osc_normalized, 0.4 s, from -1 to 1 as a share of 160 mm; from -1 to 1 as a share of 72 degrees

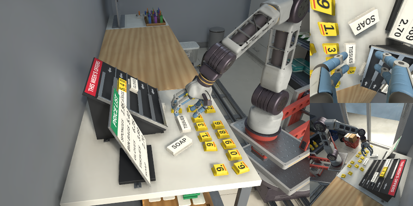R 790 -25 109, 28 -32 -90, 92 -18 35, 65, tips 18 -40 147, 18 41 147, -18 41 147, -18 -40 147. Base. Camera 1222 576 629, -38 -75 -55, -88 47 -4

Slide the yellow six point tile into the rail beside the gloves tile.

[-0.136, 0.577, -0.103, -0.057, 0.132, -0.005, -0.02, 0.000, 0.000, 0.000, 0.000, 0.000, 0.000, 0.000, 0.000, 0.000, 0.000, 0.000, 0.000, 0.000, 0.000, 0.000]
